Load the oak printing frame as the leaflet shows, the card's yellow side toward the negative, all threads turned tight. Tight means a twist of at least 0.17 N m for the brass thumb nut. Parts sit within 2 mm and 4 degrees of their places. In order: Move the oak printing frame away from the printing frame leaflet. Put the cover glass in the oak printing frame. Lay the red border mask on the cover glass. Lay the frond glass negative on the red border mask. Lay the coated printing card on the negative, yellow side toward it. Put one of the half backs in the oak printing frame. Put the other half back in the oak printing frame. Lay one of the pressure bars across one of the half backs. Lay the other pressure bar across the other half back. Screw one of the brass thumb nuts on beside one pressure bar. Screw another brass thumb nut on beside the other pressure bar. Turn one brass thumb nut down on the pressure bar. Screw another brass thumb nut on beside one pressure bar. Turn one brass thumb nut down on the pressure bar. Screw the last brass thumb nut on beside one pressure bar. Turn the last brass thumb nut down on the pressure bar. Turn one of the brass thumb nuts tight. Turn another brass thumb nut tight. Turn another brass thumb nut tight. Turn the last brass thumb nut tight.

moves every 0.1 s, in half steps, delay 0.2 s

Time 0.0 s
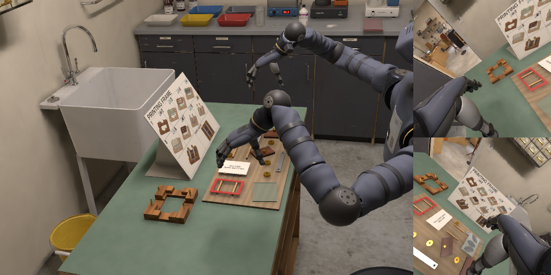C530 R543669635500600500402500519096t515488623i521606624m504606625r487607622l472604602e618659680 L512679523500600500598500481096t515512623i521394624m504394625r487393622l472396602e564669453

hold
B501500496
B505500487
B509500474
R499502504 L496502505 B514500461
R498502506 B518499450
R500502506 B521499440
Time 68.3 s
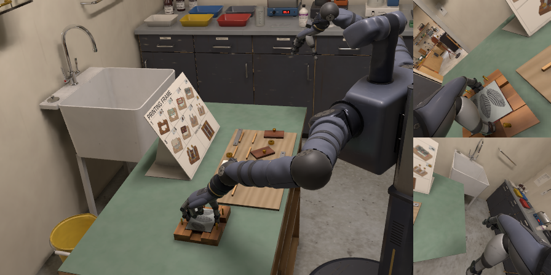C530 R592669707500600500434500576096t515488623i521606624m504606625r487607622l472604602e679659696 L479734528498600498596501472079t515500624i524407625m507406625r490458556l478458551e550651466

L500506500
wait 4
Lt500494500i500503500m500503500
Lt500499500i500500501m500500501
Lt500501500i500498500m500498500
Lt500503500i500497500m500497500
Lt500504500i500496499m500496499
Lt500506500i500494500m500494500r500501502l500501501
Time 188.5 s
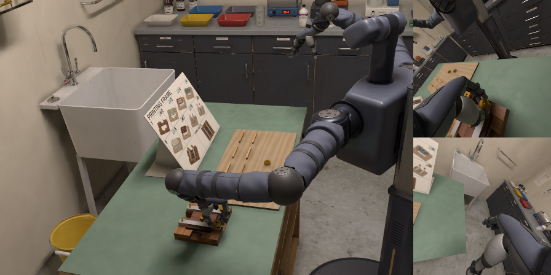C530 R592669707500600500434500576096t515488623i521606624m504606625r487607622l472604602e679660696 L490728515500600501410500456017t515470624i524438625m506439625r490458556l478458551e536666472

L500500500498530499500
hold
hold
Lt500491498i499505499m500504499
L500498500500498500500t500498500i500501500m500501500
L500498500500496500500t500501500i500499500m500499500
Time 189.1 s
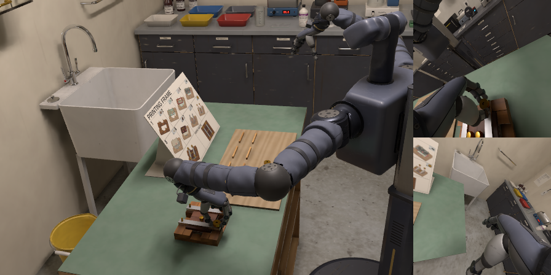C530 R592669707500600500434500576096t515488623i521606624m504606625r487607622l472604602e679660696 L490728515500600501400500497017t515470624i524438625m506439625r490458556l478458551e528666477

L501500498500486500500t500502500i500498500m500498500
L501498498500450500500t500503500i500497500m500497500
L500496500500414500500t500506500i500493500m500493500r500501501l500501501e539500472
L501496498500396500500t500504500r500501504l500502504
L502498499500392500500l500501503
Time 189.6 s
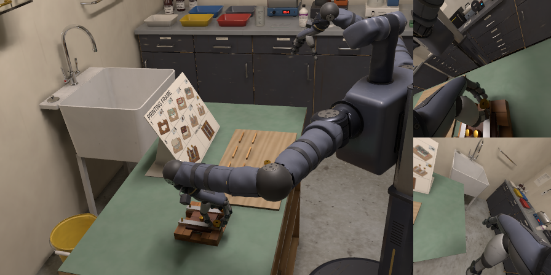C530 R592669707500600500434500576096t515488623i521606624m504606625r487607622l472604602e679660696 L490728515500600500402500480023t515473624i524435626m506436626r490458556l478458551e530666476

L502500499500392500500r500501507l501502503e576498459
L502500501502392501500l501502503
L500498500501392502500r500500504l501501503
L502500501499392502500r500500502
L502500501501392502500l500500501
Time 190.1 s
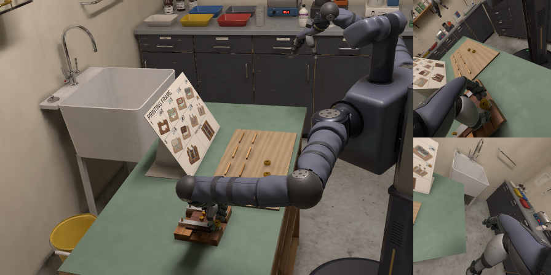C530 R592669707500600500434500576096t515488623i521606624m504606625r487607622l472604602e679660696 L490727515500600500463500407033t514477624i524429626m506430626r490460564l478462556e548665465

L502498501502394501500l500500501
L502498501502408501500
L500500500501424502500l501499501
L500500500499432502500
L499498502499446502500
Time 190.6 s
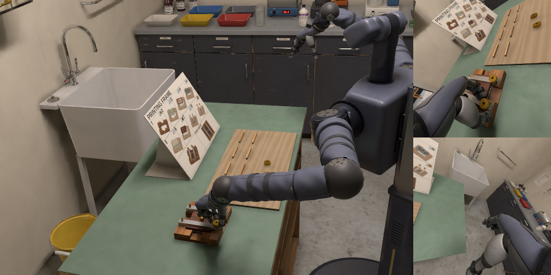C530 R592669707500600500434500576096t515488623i521606624m504606625r487607622l472604602e679660696 L490727515501600500555499416033t514477624i524429626m506430626r490460566l478462559e568653461

L501500502499460502500e466402549
L503500503502470501500e481446530
L503500503502472499500e513516491
L500500500502470501500e530554469
L499500498500468500500
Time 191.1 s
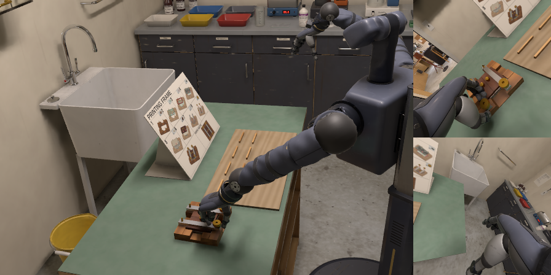C530 R592669707500600500435500576096t515488623i521606624m504606625r487607622l472604602e679660696 L490727515500600500586500450033t514477624i524429626m506430626r490460566l479461559e564630470

L499500498500468500500
L499500502500454500500
L499500502498428499500
L498500499498408499500
L498502499500398500500e427556502
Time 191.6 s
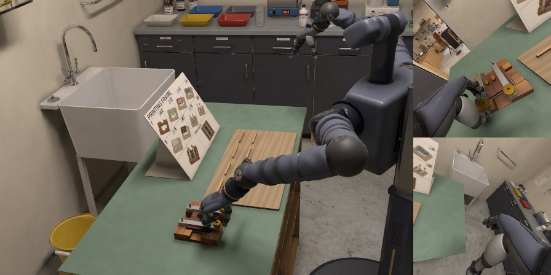C530 R592669707500600500434500576096t515488623i521606624m504606625r487607622l472604602e679660696 L490728515500600500598500480033t514477624i524429626m506430626r490460566l479461559e570644463

L498504501500410500500
L499502502498450499500
L502500501498484499500
hold
hold
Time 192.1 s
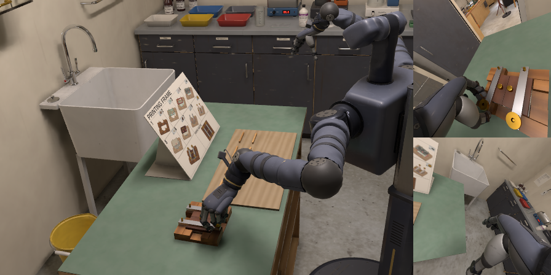C530 R592669707500600500434500576096t515488623i521606624m504606625r487607622l472604602e679660696 L490728515499600500585500552033t514477624i524429626m506430626r490460566l479461559e556656463

hold
hold
hold
hold
Lt501497500i500504500m500503500
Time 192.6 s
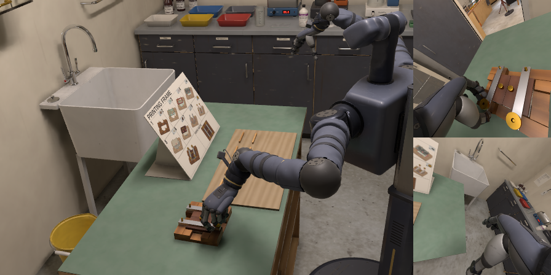C530 R592669707500600500434500576096t515488623i521606624m504606625r487607622l472604602e679660696 L490728515499600500585500553033t514477624i524429626m506430626r490460566l479461559e555656464

Lt501495500i500506500m500505500
Lt500495500i500506500m500505500
Lt500496500i499507500m501506500
Lt500496500i499507500m501506500
Lt500501500i500507500m500506500
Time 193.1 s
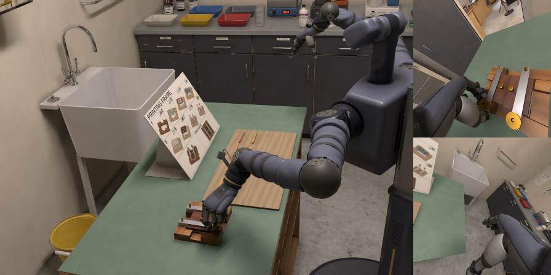C530 R592669707500600500434500576096t515488623i521606624m504606625r487607622l472604602e679660696 L490728515500600500585500553023t515473624i524434626m506434626r490460566l479461559e555656464

Lt500496499i500504499m500502499
Lt501489497i499505497m499504497r500500498l500500498
L502502501500504500500t502482495i498507497m499506497r500500497
L502502501500538500500m500506497r500500497l501500497
L500500500500578500500i498509497m500507497r500500497e575474486
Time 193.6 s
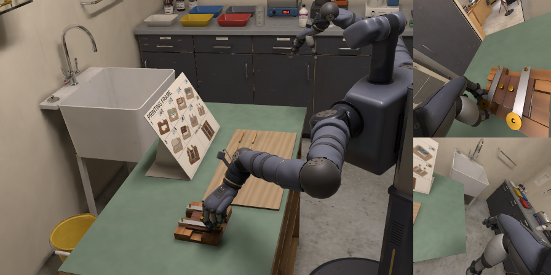C530 R592669707500600500434500576096t515488623i521606624m504606625r487607622l472604602e679660696 L490728515500600500585500553018t515471624i524439626m506438625r490460565l479461558e555656464

L502500501500598500500r500500497l501499498
L502502501500600500500t501485495r500500497l500500498
L500500500500582500500e518428517
L500498500502556501500r500499497l500500498
L500500500502540501500
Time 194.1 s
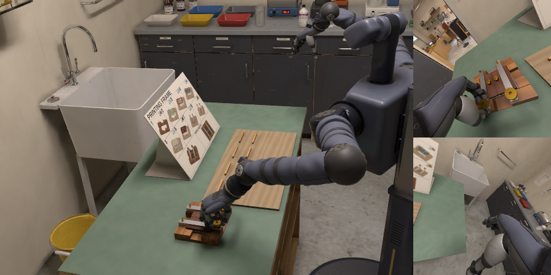C530 R592669707500600500434500576096t515488623i521606624m504606625r487607622l472604602e679660696 L490728515500600499598499482017t516470624i524438626m506438625r490460560l479460555e568646463

L500500500502534501500e478446527
L501500498499532502500t500485496r500499498l500499498e485472517
L499498498499532502500
L499500498500534500500
L499500498500546500500r500499499l500499499
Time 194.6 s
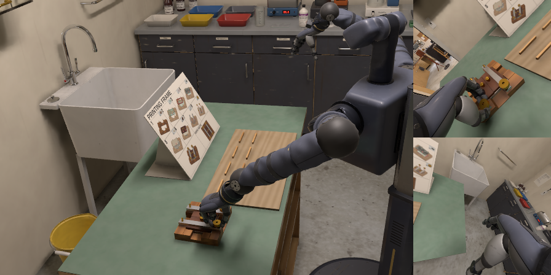C530 R592669707500600500434500576096t515488623i521606624m504606625r487607622l472604602e679660696 L490728515500600500586500448017t516470624i524438626m506438625r490459557l478460552e565632469

L501500498500560500500
L500500500500568500500
L501500502498582499500
L501500502498598499500
L500500500500608500500
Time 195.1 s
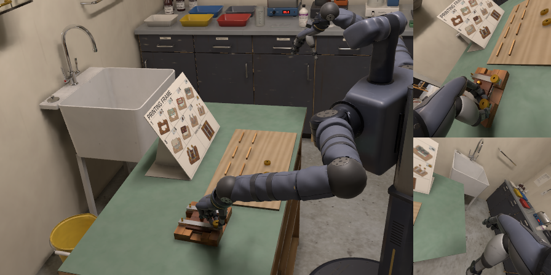C530 R592669707500600500434500576096t515488623i521606624m504606625r487607622l472604602e679660696 L490728515500600500549500413017t516470624i524438626m506438625r490458556l478458551e569655461

L500500500500610500500
L500500500498610499500e406504532
L499500502498610499500
L499500502498610499500
L499500502498608499500t499484496m500506498r499499500
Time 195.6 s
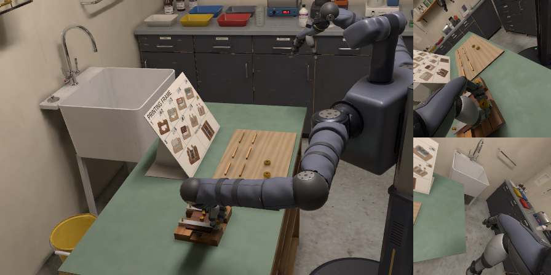C530 R592669707500600500434500576096t515488623i521606624m504606625r487607622l472604602e679660696 L490728515499600501453500411017t515470624i523439625m506439625r490458556l478458551e549665465

L500500500498608499500
L500500500498608501500
L499500502498578501500
L499500502498534499500
hold
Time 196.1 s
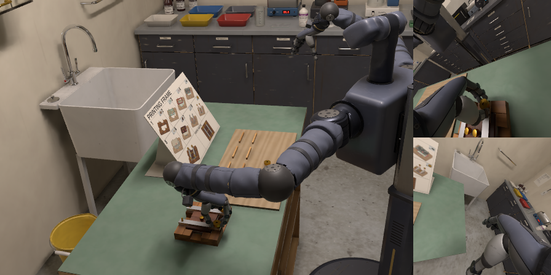C530 R592669707500600500434500576096t515488623i521606624m504606625r487607622l472604602e679660696 L490728515500600501401500490017t515470625i524438625m506438625r490457556l478458551e530666475

hold
Lt500486496i499508498
L500500500498498501500t500494498i500503499m500503499
L500500500498496501500t500501500i500499500m500499500
L500500500500486500500t500502500i500498500m500498500
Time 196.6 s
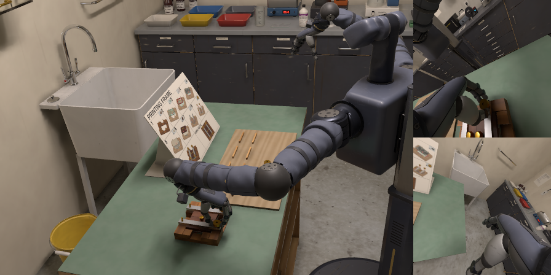C530 R592669707500600500434500576096t515488623i521606624m504606625r487607622l472604602e679660696 L490728515500600500400500497017t514470625i524438626m506438626r490457556l478458551e528666477

L500498500502450501500t500503500i499497500m500497500
L501496498500414500500t500504500i499496500m500496500e539502472
L501496498500396500500t500506500i500493500m500493500r500501502l500501501
L501498498502392501500t501504500r500500504l501502505
L501498498502392501500i500497500m500497500r500501503l501501504
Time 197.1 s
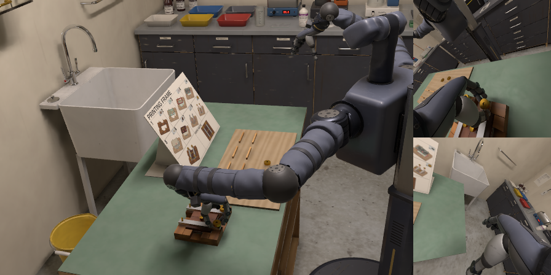C530 R592669707500600500434500576096t515488623i521606624m504606625r487607622l472604602e679660696 L490728515500600500412500453026t514475625i523433626m506433626r490457556l478458551e533665474

L502500499500392500500r500502506l501501506
L502500501500392500500e593492464
L502500501502392501500r500501504l500501504
L502498501501392502500l500500502
L502500499501396502500r500500502
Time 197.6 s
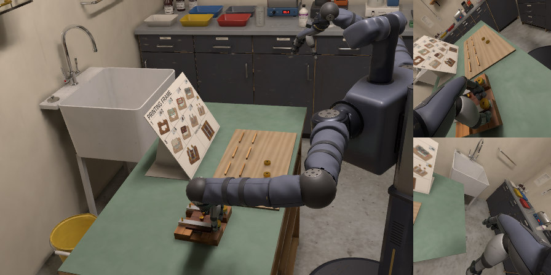C530 R592669707500600500434500576096t515488623i521606624m504606625r487607622l472604602e679660696 L490727515500600499493499400034t515478625i523429626m506429626r490460564l479461558e553663464

L502498501501410502500
L500500500499426502500
L500500500499436502500
L500500500502446501500
L501500502502460501500e469406545
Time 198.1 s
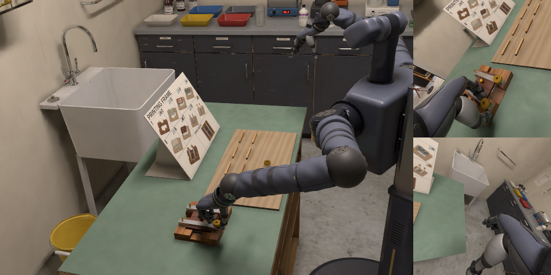C530 R592669707500600500434500576096t515488623i521606624m504606625r487607622l472604602e679660696 L490727514500600499570500428034t515478625i523429626m506429626r490460566l478461560e569648462

L503500503500470500500e476438535
L503500503501472498500e510512493
L500500500502470501500e527548472
L499500498501468502500
L499500498500468500500
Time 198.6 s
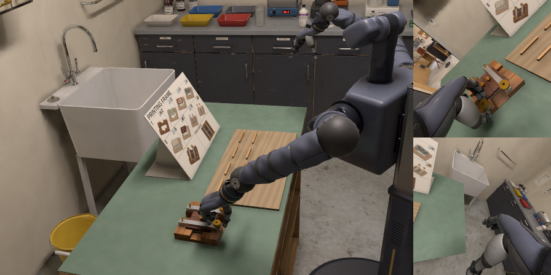C530 R592669707500600500434500576096t515488623i521606624m504606625r487607622l472604602e679660696 L490727515501600500590500456034t515478625i523429626m506429626r490460566l478461560e565632469

L499500502498458499500
L499500502499434498500
L498500499500412500500
L498502499500400500500
L498504499500404500500e413546513
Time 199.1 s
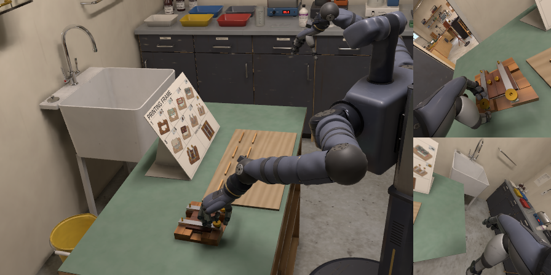C530 R592669707500600500434500576096t515488623i521606624m504606625r487607622l472604602e679660696 L490727515501600500600499501034t515478625i523429626m506429626r490460566l478461560e569647462

L499502502498440499500
hold
hold
L502500499500500500500
hold
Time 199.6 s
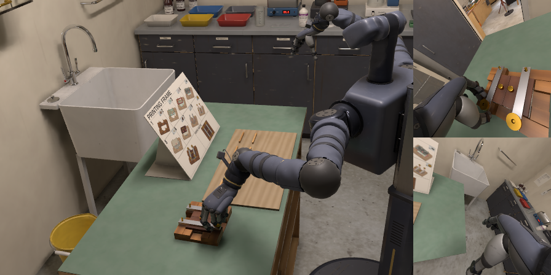C530 R592669707500600500434500576096t515488623i521606624m504606625r487607622l472604602e679660696 L490728515500600500585500553034t515478625i523429626m506429626r490460566l478461560e555656464

hold
hold
hold
Lt500498500i500502500m500502500
Lt500494500i500507500m500506500
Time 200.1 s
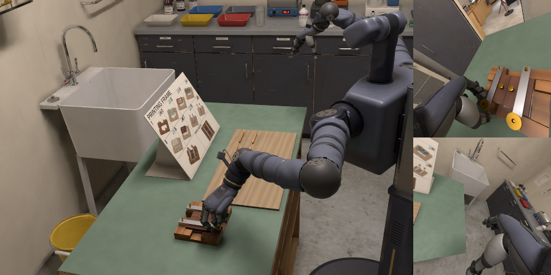C530 R592669707500600500434500576096t515488623i521606624m504606625r487607622l472604602e679660696 L490728515499600500585500553034t515478625i523429626m506429626r490460566l478461560e555656464

hold
Lt500495500i500507500m500506500
Lt500495500i500507500m500506500
Lt500500499i500507500m500506500
Li500502499m500506499
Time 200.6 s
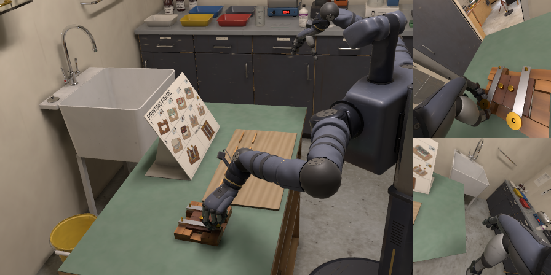C530 R592669707500600500434500576096t515488623i521606624m504606625r487607622l472604602e679660696 L490728515500600500585500553021t515472625i524437626m506436626r490460566l478461560e555656464

Lt500493498i499505498m500503498
Lt501485497i499507497m500503497r500500497l501500498
Lt501482496i499508497m500505497
Lt501486497i499507498m500504498r500500497l501500497
L500500500500528500500m500505498r500500497
L499500502500572500500t501488497l501500497
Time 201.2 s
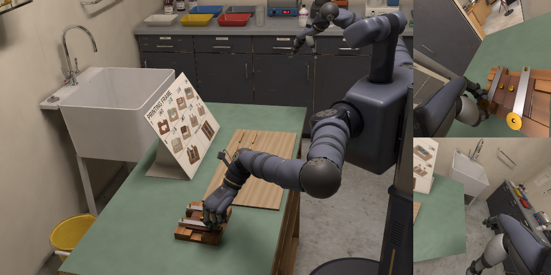C530 R592669707500600500434500576096t515488623i521606624m504606625r487607622l472604602e679660696 L490728515500600500585500553017t515471624i524439626m506439625r490460564l479461558e555656464

L502500501500596500500r500500497e579460491
L502500501500600500500t502486496i498508497m499506498l500500498
L502500501500588500500t502484495i498510496m499507497r500499497l500500498
L500500500501562502500t501483495i498511497m500508497l500499498
L500500500502540501500t501484495r500499498l500499498e488446521
